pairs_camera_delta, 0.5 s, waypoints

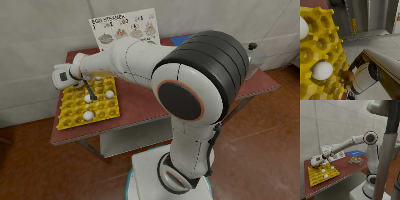R -399 -91 684, -18 -9 98, -97 20 -16, 23, tips 22 35 176, 22 95 178, 9 63 90, -14 59 80, -31 59 73. Base. Camera 565, 0 -60 -80

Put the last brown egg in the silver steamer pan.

position x=+74 y=-37 z=-29 rotation rx=-2.5 ry=+4.9 rz=+7.2 grip=-15 thumb thumb_x=+1 thumb_y=+10 thumb_z=-2 index index_x=+1 index_y=-8 index_z=-2 middle middle_x=+0 middle_y=+1 middle_z=-1 ring ring_x=+0 ring_y=+2 ring_z=-1 little little_x=+1 little_y=+0 little_z=+0 | base forward=+0 left=+0 turn_left=+0.0
